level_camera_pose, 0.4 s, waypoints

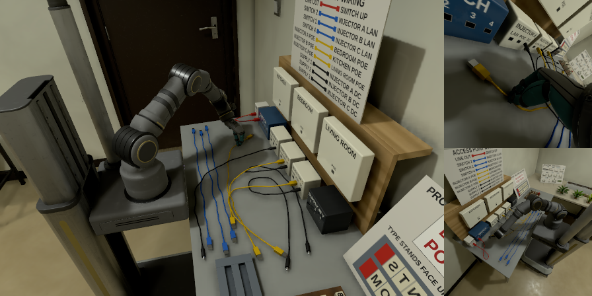R 26 692 1009, 0 100 0, 65 0 -76, 0, tips 14 32 105, 19 39 105, 7 41 106. Base. Camera 1455, -4 58 82, 100 7 0
R506673502500600500565500424000t500500500i500500500m500500500 B500500500

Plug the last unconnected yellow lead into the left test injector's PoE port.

R505673504500600500568500426000t500516494i499495498m498493496
